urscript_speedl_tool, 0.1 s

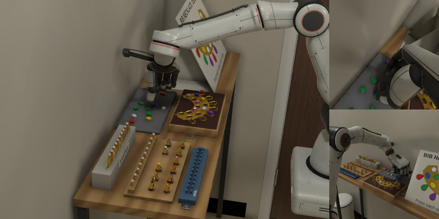R -20 814 1639, -12 99 1, 6 -1 100, 6, tips 25 46 155, 26 87 157, 8 61 105, -14 57 94, -30 56 85. Base. Camera 1685, 2 46 89, 100 -4 0

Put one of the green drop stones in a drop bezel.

speedl(in_tool([0.057, -0.022, 0.046, 0.05, 0.10, -0.40]), a=5)
rq_move(243)
set_thumb([0.000, 0.000, 0.000])
set_index([0.000, 0.000, 0.000])
set_middle([0.000, 0.000, 0.000])
set_ring([0.000, 0.000, 0.000])
set_little([0.000, 0.000, 0.000])
set_base([0.000, 0.000, 0.00])
